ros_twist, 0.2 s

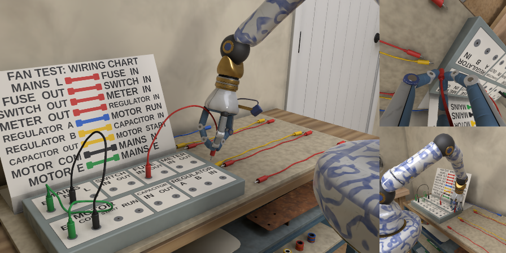R 543 50 91, -1 28 -96, 2 96 28, 5, tips 0 -16 147, 7 6 144, -5 5 143. Base. Camera -110 663 461, 73 -60 -34, -63 -77 0

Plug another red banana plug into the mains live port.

twist: {linear: {x: 0.000, y: 0.000, z: 0.000}, angular: {x: 0.00, y: 0.00, z: 0.00}}
gripper: {position: 0.000}
thumb: {thumb_x: 0.000, thumb_y: 0.000, thumb_z: 0.000}
index: {index_x: 0.000, index_y: 0.000, index_z: 0.000}
middle: {middle_x: 0.000, middle_y: 0.000, middle_z: 0.000}
cmd_vel: {linear: {x: 0.000, y: 0.000}, angular: {z: 0.00}}
